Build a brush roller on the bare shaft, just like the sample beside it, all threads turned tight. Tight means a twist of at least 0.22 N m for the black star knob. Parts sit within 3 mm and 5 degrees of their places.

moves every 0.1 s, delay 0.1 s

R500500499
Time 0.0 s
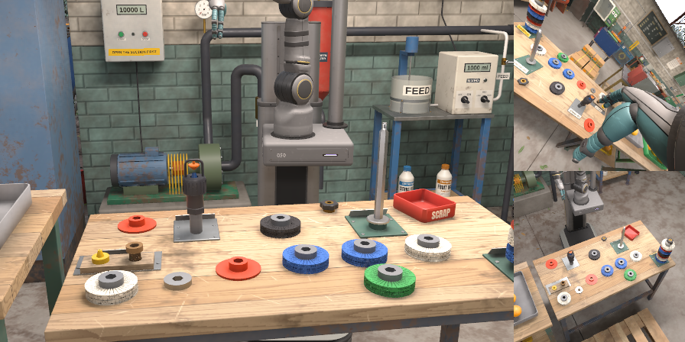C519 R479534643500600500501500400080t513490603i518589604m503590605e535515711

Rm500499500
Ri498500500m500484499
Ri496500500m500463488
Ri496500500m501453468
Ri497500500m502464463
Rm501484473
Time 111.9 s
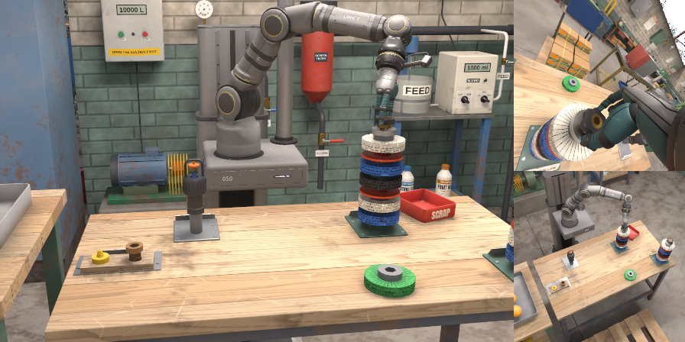C519 R579577570500600501471500404036t512505605i513572605m505537554e513522634

R500500500500433499500m500499506
R500500500500435499500m500500505
R500499499500438499500
R499498499500441499500
R500498498500440499500t500501500
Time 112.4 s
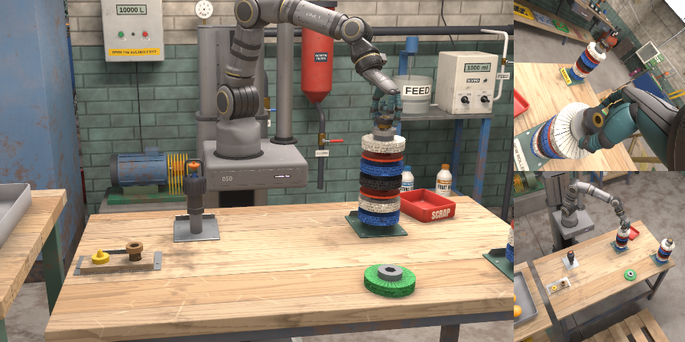C519 R579577571499600500564501423039t513504604i513574605m505536562e501518639

R500499498501437499500
R501499499501433499500e498516452
R501498499501431498500
R500498500501430498500t500501500i500498500
R499498500502430499500t500507500i500493500m500500499
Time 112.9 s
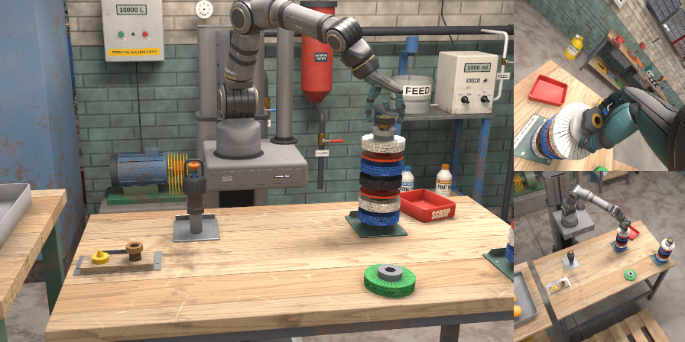C519 R579577571499600499600501508038t513504604i513574605m505537562e501525620

R499500500501434500500t500504500i500495500m500500501
R499500499501442500500t500504500i500495500
R499501499501458500500t500503500i500495500m500500501
R498501500501477500500t500499500i500495500
Rt500502500i500497500
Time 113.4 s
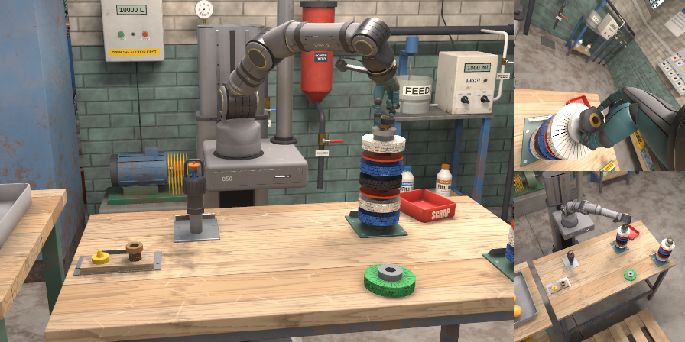C519 R579577570501600500559500581030t513509605i513567605m505536563e515545603

Rt500509499i501492499m500500498
Rt501516498i502486498m500500497
Rt501517498i502484497
R499499500500508500500t502518498i502482497m500500497
R499499500500522500500m500500497
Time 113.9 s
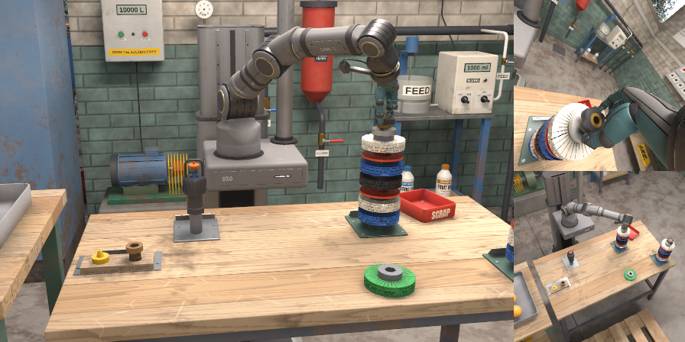C519 R579577571500600500557500582028t512510604i513566605m505537559e514544604

R499499500500540500500
R499499500500555500500m500500497
R499499500500565500500
R498499500500569500500
R498500500500571500500t504518497i501483497m500500498
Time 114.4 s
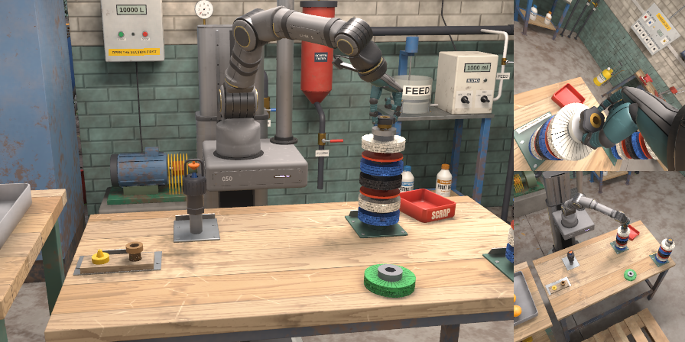C519 R579577570499600500598501519028t511510605i513565605m505537555e500525619

R498500500500571500500
R498500500500568500500
R499499500500564499500m500501499
R499499501500560499500
R500500501499561499500
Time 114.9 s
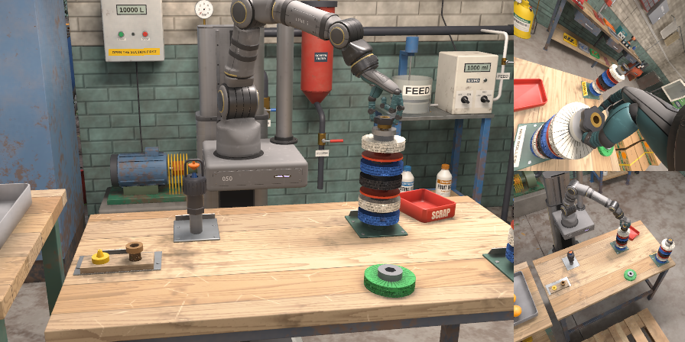C519 R579577570499600501570501428028t512511604i512566605m505537553e501518638

R500499500499562500500
R500499500499566500500
R500499499499568500500
R500499499499570500500e548522481
R500499499499569500500t502513499i501485498m500500499
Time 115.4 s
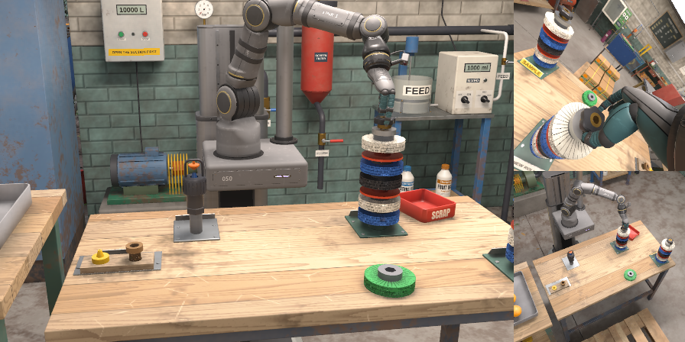C519 R578577570500600501480501402028t512511604i512566605m505538553e512522634

R500499500499563501500t501506500i500495500m500500499
R500500500500551501500t500501500i500501500m500500501
R500500500500521501500t501500500i501502500m500500501
R500500500500489500500t501499500i500502500
R499499499500459499500t501498500i500502500
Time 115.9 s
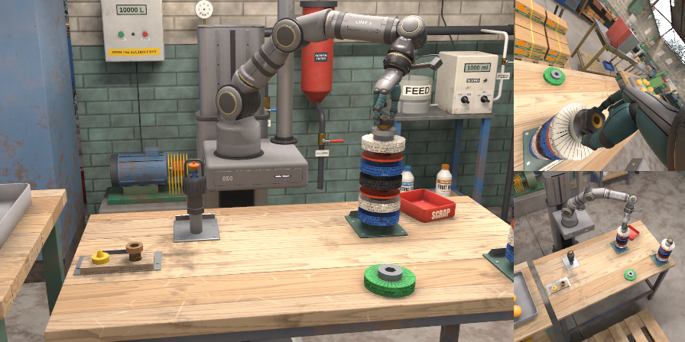C519 R579577570500600500431500428032t512509604i512569605m505538554e526531629

R499499500500442499500t501496500i500505500m500500501
R499499500500433500500t501495500m500499504
R500499501499431500500t501497500m500499506
R500499500500433499500m500499506
R500499500500435499500m500500505
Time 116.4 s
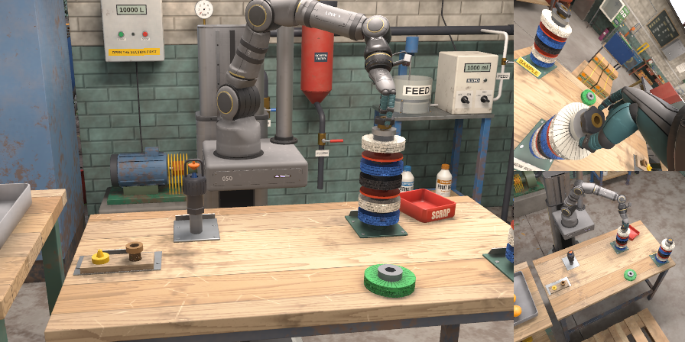C519 R579577570499600501518501402038t513504605i512573606m505536559e506519638

R499499499500438499500
R500499499500440499500
R500498498500441499500
R501499498501437499500
R501499499501433499500
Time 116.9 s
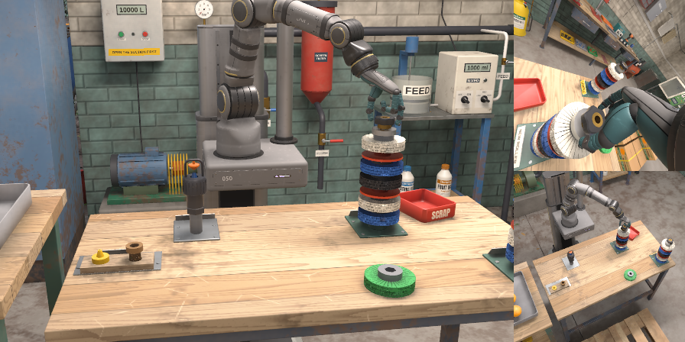C519 R579577571498600500589501454038t513504604i512573606m505537562e500518635

R501499499501431498500e501523444
R500498500501430498500t500501500
R499498499501430499500t500506500i501495500
R498499499501433499500t500504500i501497500
R499500499501441500500t499504500i500496500
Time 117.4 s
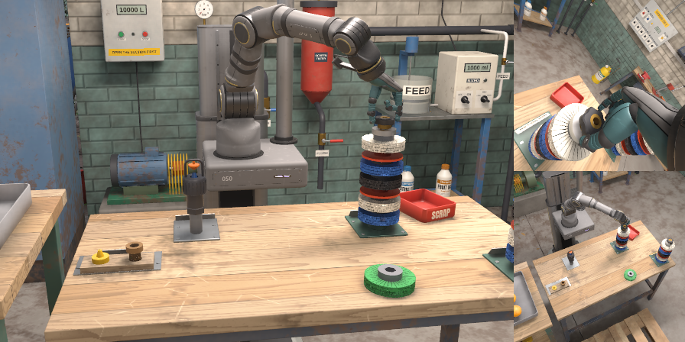C519 R579577571500600499584501554033t513508605i513570606m505537562e505532611

R498500500501455500500t500504500i500495500
R499500501501473501500
R499500501t500504500i500495500
hold
Rt500511499i501490499m500500498
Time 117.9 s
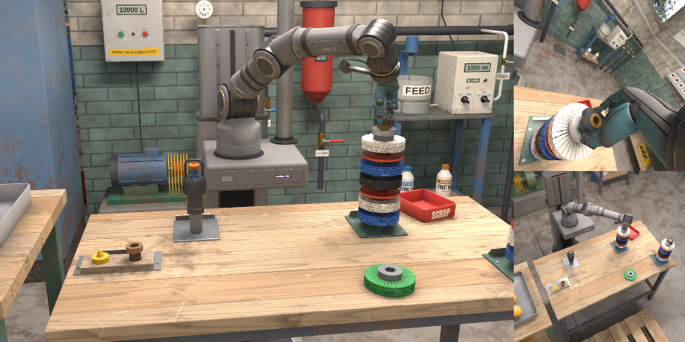C519 R579577571500600500555500583028t513510605i512566606m505537562e516545604

Rt500517497i502484497m500500497
hold
Rt501518497i502483497m500500497
hold
R498500501t500518497m500500497
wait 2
Rm500500498
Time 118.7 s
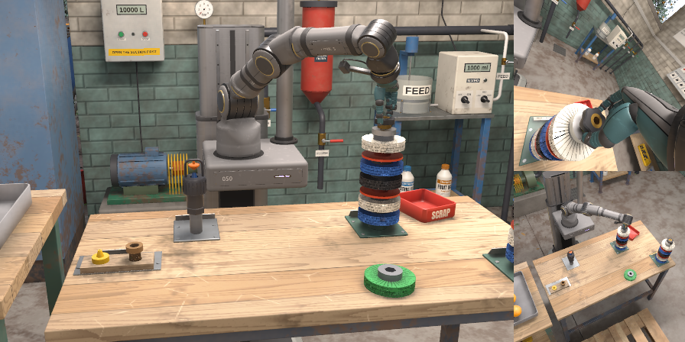C519 R579577571500600500556500583027t512511604i513565605m505537556e515545604

hold
R499499500500501500500
R500499500500512500500t502518498m500501498
R500500500500527500500
R499500500500546499500
R499500500500558500500
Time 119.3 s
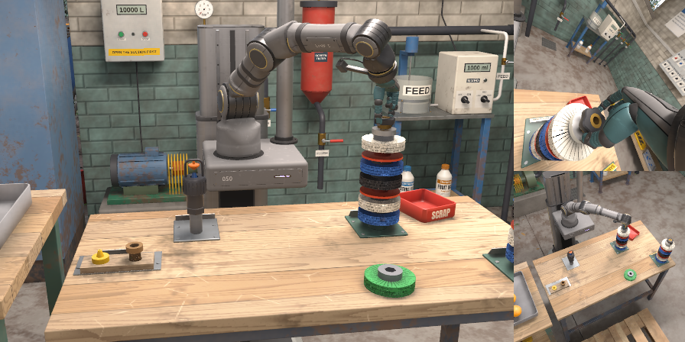C519 R579577571500600500575500566028t512511605i513565605m505538553e508536607

R499500500500566500500
R499500500500569500500
R499500499500570499500t504519497i501484497
R498500499500569500500
R498501500500566500500
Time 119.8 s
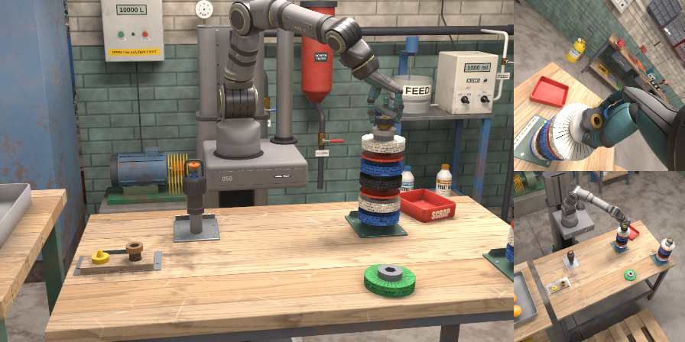C519 R579577570499600501596501471027t512511605i513566605m505538553e500520631

R499500500500562500500
R499500501500560500500
R500500500499561500500
R500500500499563500500
R500500499499566501500
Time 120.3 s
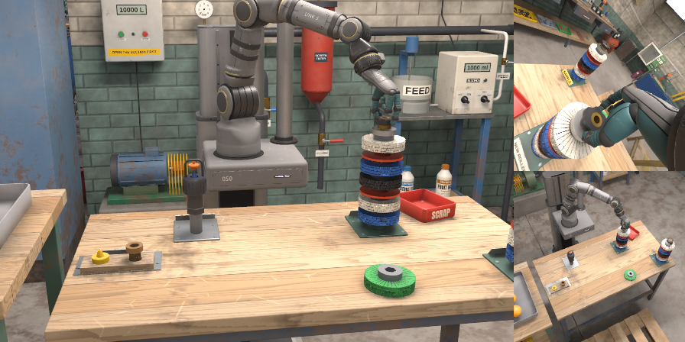C519 R579577571500600501534501406027t513513604i513567605m505538553e504518639

R499500499499568501500e542517484
R499500499499570501500
R499500499499568501500t502511499i501488499
R499500499499560501500t500503500i500497500
R499500500500543501500t499500500i500501500
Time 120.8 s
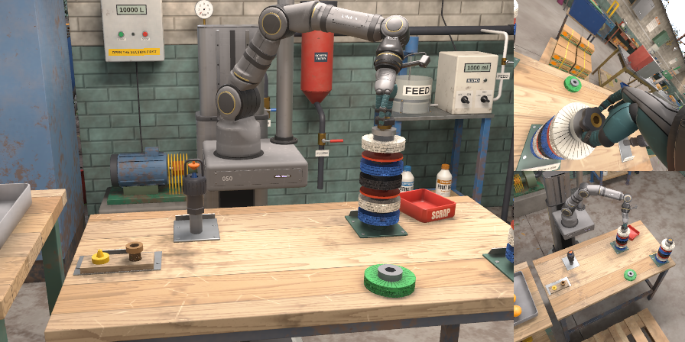C519 R579577570501600500439501420028t513511605i513567606m505538553e523528630

R499500500500511501500t500499500i500502500
R499500500500479501500t501499500i500503500
R499499500500453500500t501498500i500503500
R499499500500439500500t500494500i500506500m500499502
R500499500500433500500t500493500i500504500m500500505
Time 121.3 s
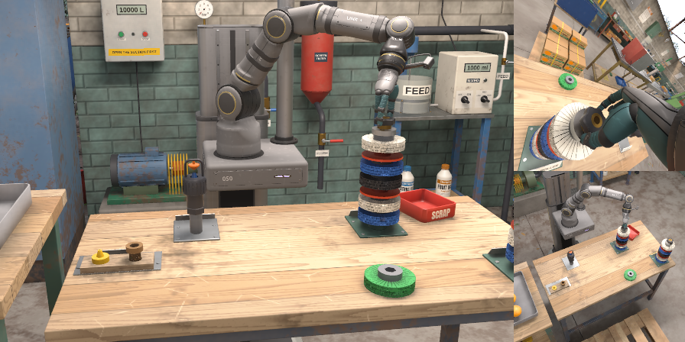C519 R579577570500600501463501407034t513508605i513572606m505537553e517524633

R500499500500431500500t500496500m500500505
R500500500500433500500m500500505
R499499500500435499500t500501500m500500504
R499499499500439499500m500499504
R499499498500441499500
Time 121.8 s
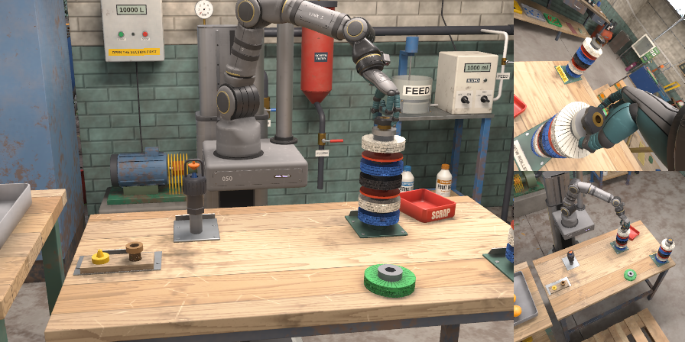C519 R579577571499600501558501418038t513504605i513574606m505537561e502518639

R500499498500440499500
R501499498500438499500
R501498499501434498500
R501499500501432498500
R500499500502430499500t500499500
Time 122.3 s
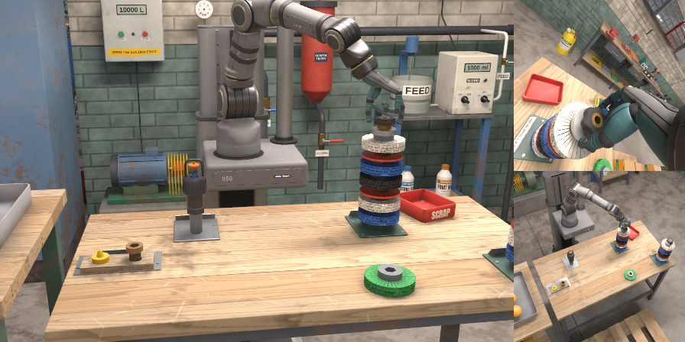C519 R579577571499600499600501498038t513505605i513574606m505536562e501522626

R500499500501430499500t500504500i500496500
R499499499501435500500t500501500i500499500
R499500499501443500500t500503500i500496500
R498501500501459500500t500503500i500496500
R498501500501477500500
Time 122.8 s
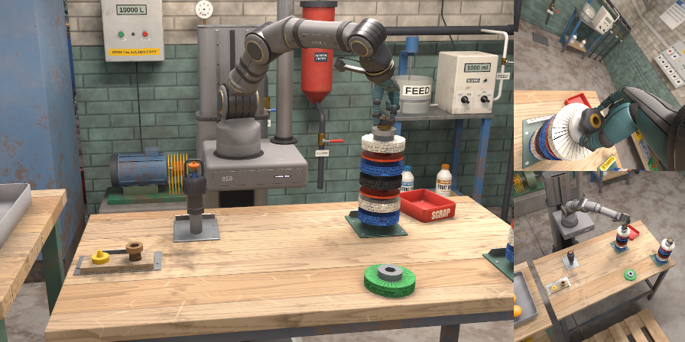C519 R579577571500600500562500579033t513507605i513570606m505536562e513541605

Rt500503500i500496500
Rt500503500i500495500
Rt500504500i500499500
Rt500503500i500497500
R499499500500508500500t500509499i501490499m500500498
R500499500500522500500t501515498i502484497m500500497
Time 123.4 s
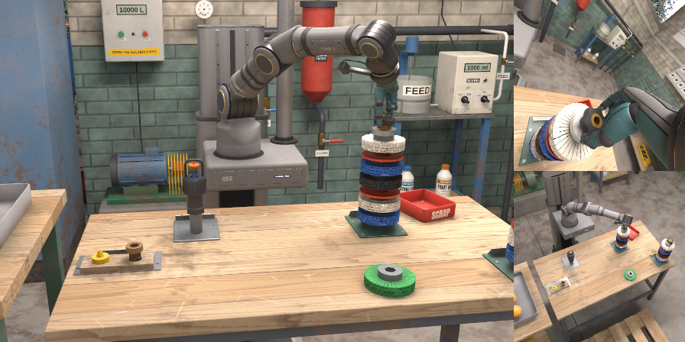C519 R579577571500600500557500582029t513510605i513566606m505536562e515543604

R500499500500540500500t501516498i502484497
R499499500500555500500t501518497i501483496m500500497
R499499500500565500500m500500497
R499499500500569500500
R499499499500569500500t503518497m500500497
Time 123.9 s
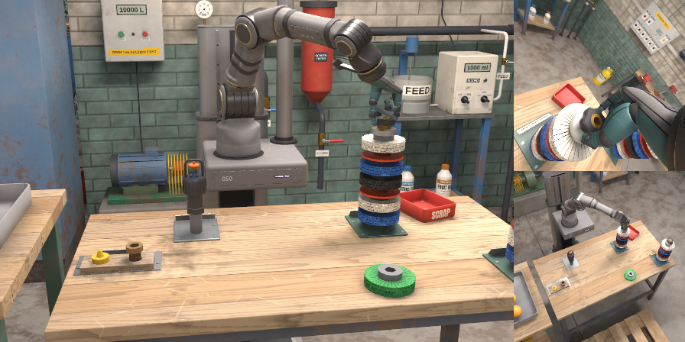C519 R579577571499600501598500518027t512511604i513565605m505536557e502525621

R498499499499569500500
R498500499499567500500
R499499500499563500500m500500498
R499499500500560500500
R499499500500560500500
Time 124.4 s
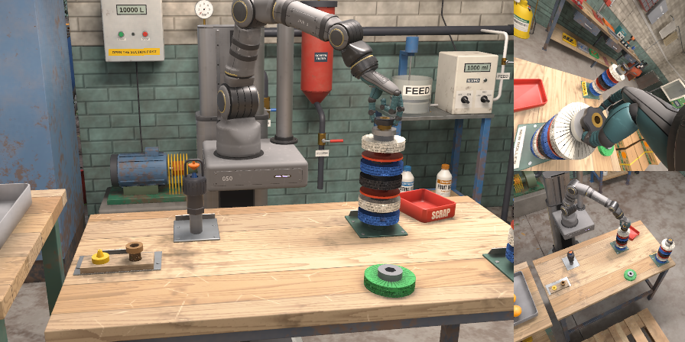C519 R579578570500600501569501428027t513512604i512566605m505536554e501518639

R499499500499562500500t501516498m500501499
R499499500499565500500
R499499499499567501500
R499499499499569501500
R499499499499569501500t501513498i502485498
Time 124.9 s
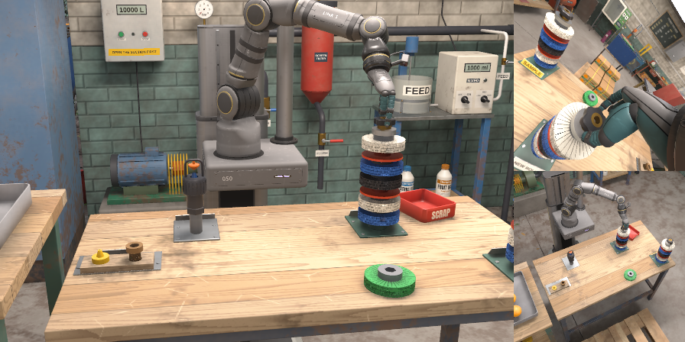C519 R579578570501600501480501402027t513511605i512566605m505537553e513522635

R499499500499563501500t500505500i500495500
R499499501500551501500t500501500i500501500
R499499500500521501500t501500500i500502500
R499500500500488500500t501499500i500502500
R499499500500458500500t501498500i500502500
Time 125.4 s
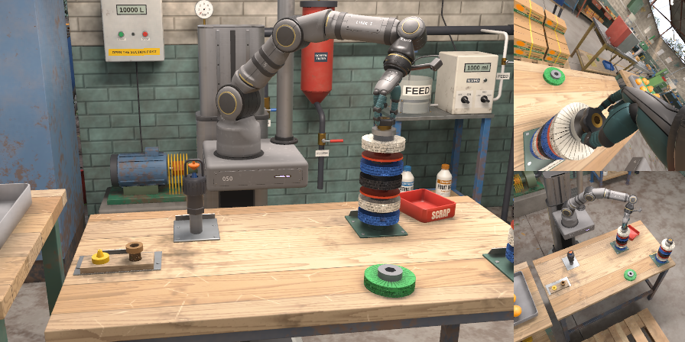C519 R579578570500600500430500428030t513510605i513569605m505537553e526531629

R499499500500441500500t500495500i499505500m500500501
R499499500500433500500t500494500i500506500m500499505
R499499500500431500500t499496500i500504500m500500505
R499499500500432500500m500500505
R500500500500435499500m500500505
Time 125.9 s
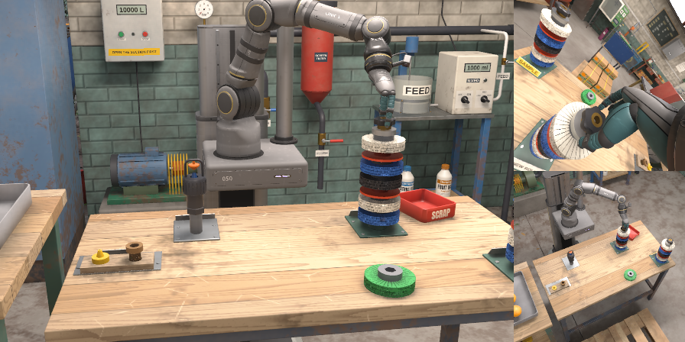C519 R579578571499600501518501402039t513504605i512574605m505537558e507519638

R500500500500438499500
R499499499500440499500m500500503
R499498498500441499500t500501500
R500498498500438499500
R501499498501436499500
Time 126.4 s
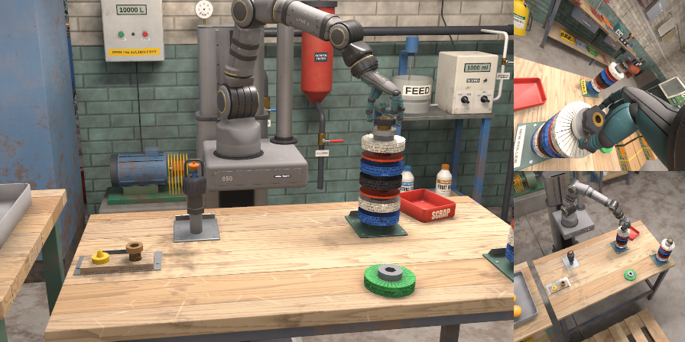C519 R579578571498600500589501454038t513504605i512574605m505537562e500518635

R501499499501432498500
R500498500502431498500t500502500i500498500
R500498500501430499500i500496500
R499499500501433499500t500499500i500499500
R499500499501440500500t500503500i500495500
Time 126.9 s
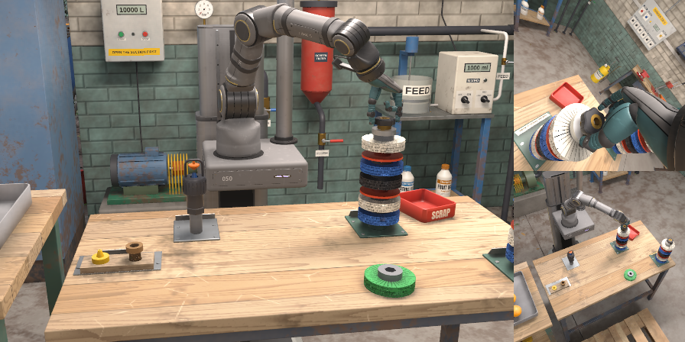C519 R579577571500600499585500552036t513506605i512572605m505537562e506531612

R498501499501453500500i500495500
R498501500500472500500i500495500
R498500501500488500500t500503500i500495500
Rt500503500i501500500
R499499500t500501500i500498500
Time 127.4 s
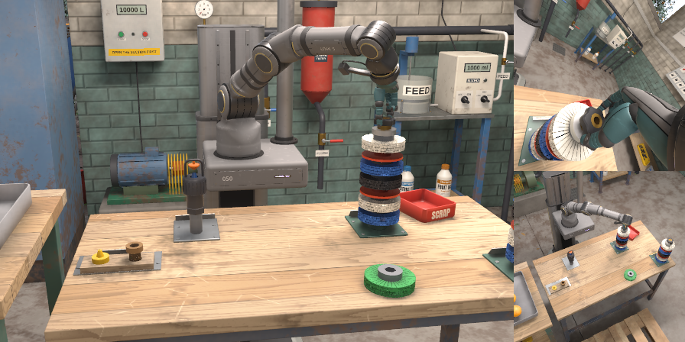C519 R579578571500600500556500583031t512508605i513568605m505537562e515544604

Rt501507499i501492499m500500499
Rt501513499i501485498m500500497
R499499500500504500500t501516498i502483497
R499499500500516500500t501518498i502482497m500500497
R499499500500530500500m500500497
R499499500500545500500
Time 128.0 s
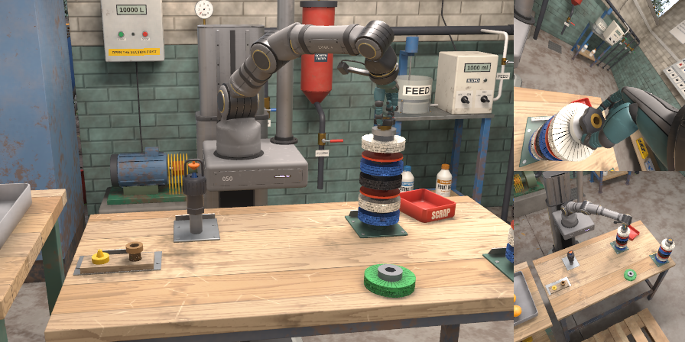C519 R579578571500600500568500573029t512509605i513565605m505537558e511539607

R499499499500555500500t502518498m500500497
R499499499500560500500
R498499499500562500500
R498500499500562500500t503518498m500500498
R498500499500561500500
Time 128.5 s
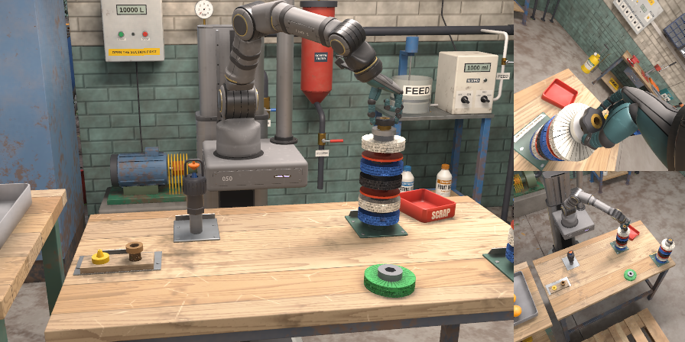C519 R579578570499600500600501496028t511510605i513565605m505537555e501522626

R498500500500560500500
R498499500500559500500t504517498m500501498
R499499500499558499500
R499500500499556500500t503513499i501485498
R499499500499551500500t500505500i500494500m500500501
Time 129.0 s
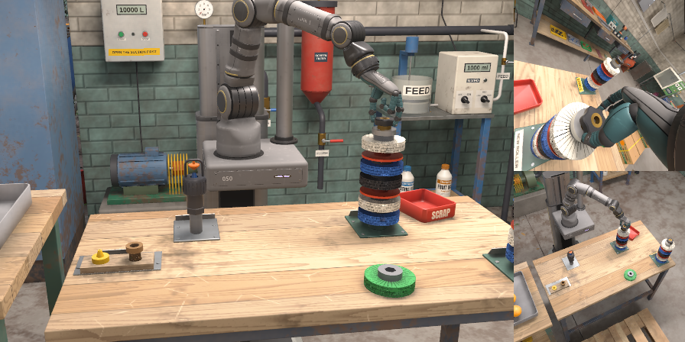C519 R579578570500600501561501420029t512511605i513567605m505538553e501518639

R499499500499543500500t499499500i501500500m500499501
R499499500499518500500t499498500i500501500m500499501
R500499500499490500500t500498500i500501500
R499500499500465501500t500497500i500501500
R499500500500452500500t500495500i500505500m500500501
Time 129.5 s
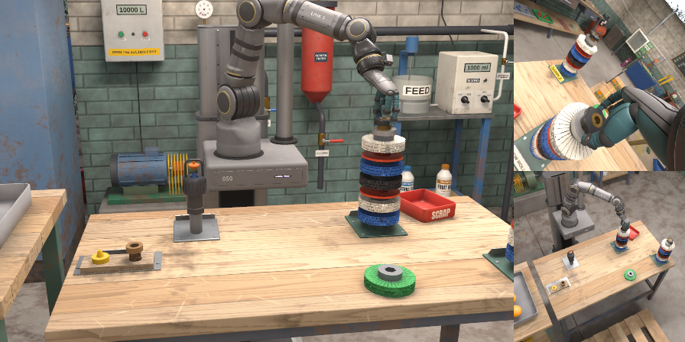C519 R579578571500600500546500411032t511508605i513570606m505537554e503518639

R499500499500446500500t501496500i500506500m500500504
R499499499500443499500i500504500m500499506
R500498498500441500500m500499506
R501499499500439499500m500500505
R501499500500438499500
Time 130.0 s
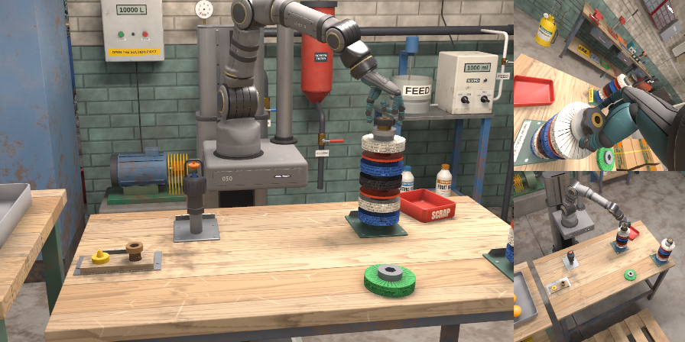C519 R579578571499600500597501475038t512504605i513574606m505536561e501520631

R500499500501438499500t501498500i500501500e505527446
R499499500500438500500
R498500499500439500500t500504500i500496500
R498500499500444500500t500501500i500499500
R498501500501451500500t500503500i500497500
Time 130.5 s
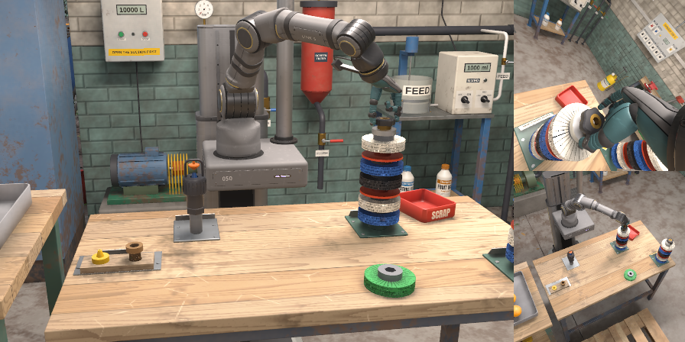C519 R579577571500600500579500562036t513505605i513573606m505536562e507534609

R498500500501465500500t500502500i500497500
R498500501500481500500
Rt500502500i500496500
Rt500503500i500497500
Ri500496500
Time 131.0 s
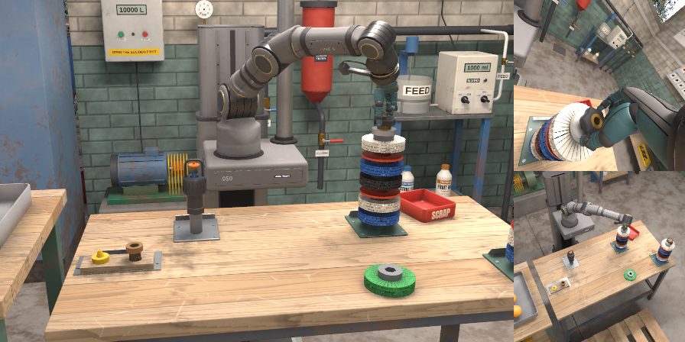C519 R579578571500600500556500583032t513508605i513568606m505536562e514544604

Rt500503500i500495500
Rt500499500i500499500
R499499499500508500500t500506499i500494499m500500499
R500499499500521500500t501513499i501488498m500500497
R499499499500537500500t501517498i501484497
R499499500500549500500t501515498m500500497
R499499500500556500500t502518498i501483497m500500497
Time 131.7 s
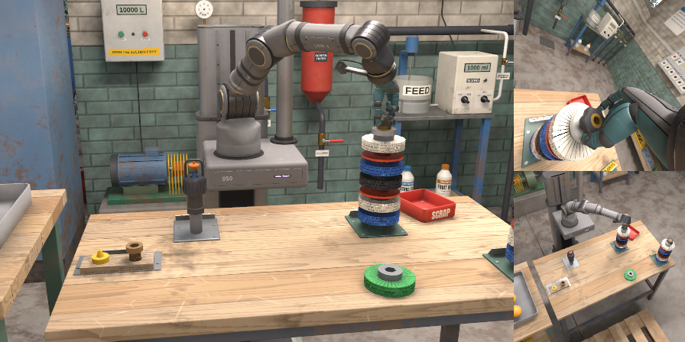C519 R579578571500600500576500565028t512510605i513566605m505537559e506534610

R499499500500560500500
R499499499500561499500m500500497
R499499499500561499500t505517498
R499499499500556499500
R499499499500549500500t507517498m500500498
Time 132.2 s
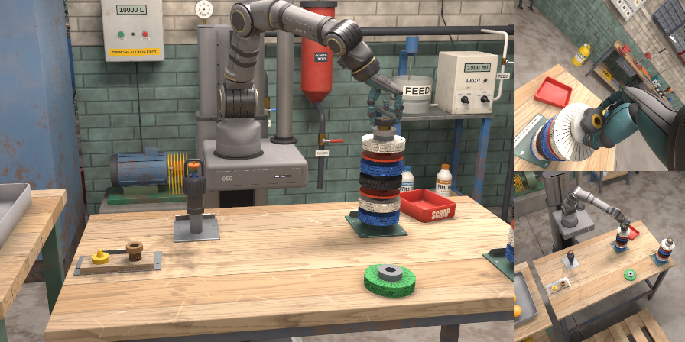C519 R579578571500600500598500481027t509511604i514565605m505537555e500520631

R499499499500535500500
Rt509517498m500501498
hold
R498499499499502500500t512517498
hold
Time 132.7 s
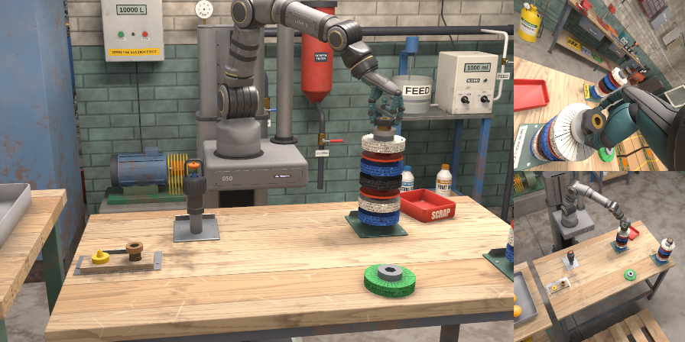C519 R579578571500600500584500446027t507511604i515565605m505538553e500518636

Rt513517498
Rt512516498
R498499499500500500500t506508500i499492499
R499499499501498500500t499500500i500501500
R499498499501496500500t499499500
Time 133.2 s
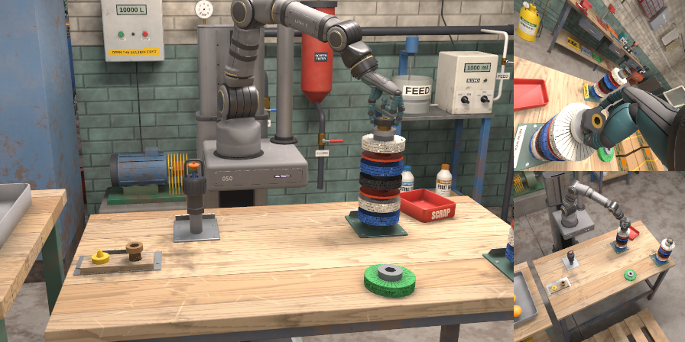C519 R579578570500600500584500446028t508511604i515566606m505538553e500518636

R499498500500495500500t499498500i500501500
R498491500t500498500i500502500
R498481501t500497500i500503500
R495470503503503498500t502492500i499510500m500499504
R491464507506509496500t504491500i499511500m500500505
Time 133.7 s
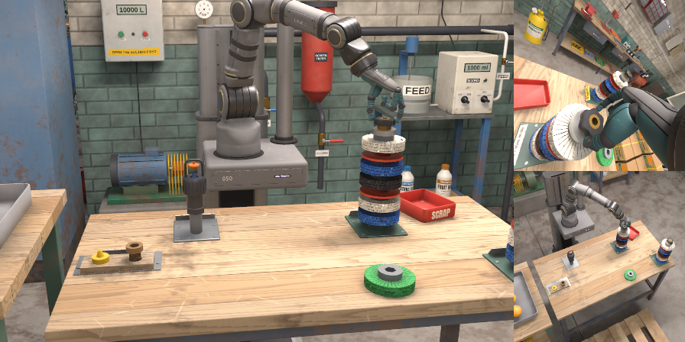C519 R579574571500600500587500451033t507507604i515570606m505538553e500518637

R486468511509514494500t504493500i498508500m500500505
R484477514510517493500t503496500m500500505
R483487515510518492500m500499504
R483491515510519492500
R482492515509519491500t501500500m500500502
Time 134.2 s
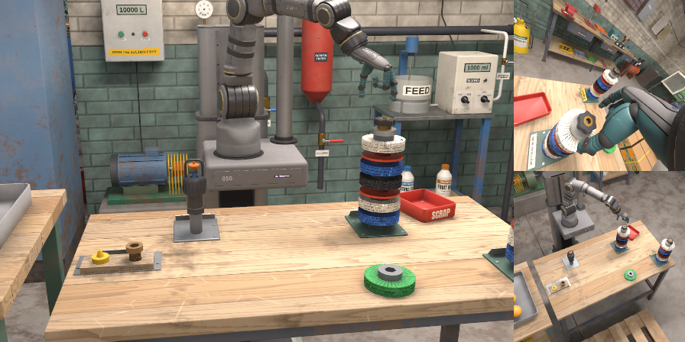C519 R574563576511599511574499433047t512499605i513579606m505536561e495516647

R482492515509519490500
R484493514508516491500
R487495511506513493500
R491497506504509496500
hold
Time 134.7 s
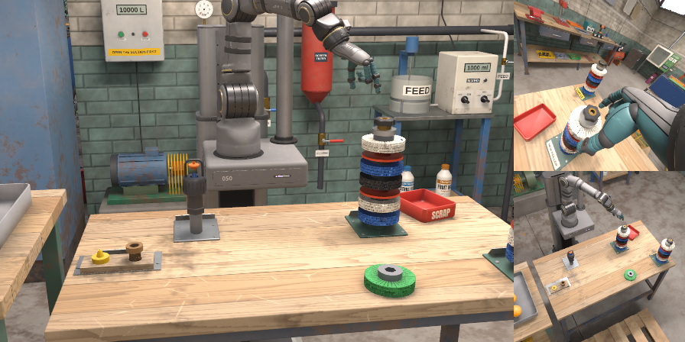C519 R568560583527594518555500417046t513499605i513579606m505537562e492516659

R498499500
hold
hold
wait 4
R499500499500500499500
hold
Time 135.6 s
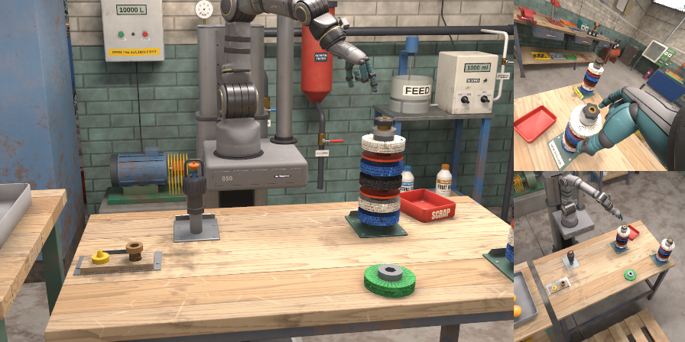C519 R567560583529594518553500415046t513499605i513579606m505537562e492516659

hold
hold
hold
hold
hold
